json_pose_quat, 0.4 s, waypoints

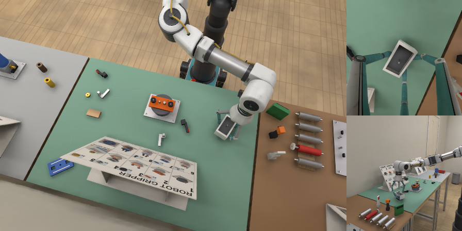R 569 182 44, 0 0 -100, 30 96 0, 58, tips 0 -47 199, 23 17 199, -26 16 198. Base. Camera 924 12 875, -38 -9 -92, -29 96 2
{"arm": {"position": [0.569, 0.182, 0.044], "rotation": [0.001, 0.150, 0.989, 0.000], "gripper": 0.058, "thumb": [0.000, -0.047, 0.199], "index": [0.023, 0.017, 0.199], "middle": [-0.026, 0.016, 0.198]}, "base": [0.000, 0.000, 0.000]}

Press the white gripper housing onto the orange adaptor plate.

{"arm": {"position": [0.569, 0.178, 0.063], "rotation": [-0.001, 0.146, 0.989, 0.000], "gripper": 0.042, "thumb": [0.000, -0.025, 0.196], "index": [0.017, -0.003, 0.195], "middle": [-0.025, 0.003, 0.196]}}
